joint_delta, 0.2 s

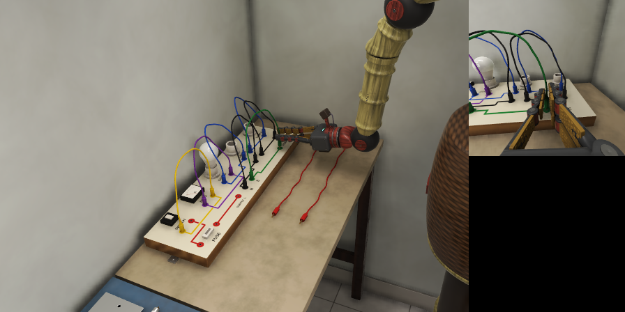R joints 25 40 82 51 158 72 3, 675 -184 86, 98 -5 -19, -5 -100 1, 9. Torso joints 395. Base. Camera 145 1004 878, 43 -71 -55, -88 -46 -9

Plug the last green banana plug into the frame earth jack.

R499529494483501503499499 B500500500
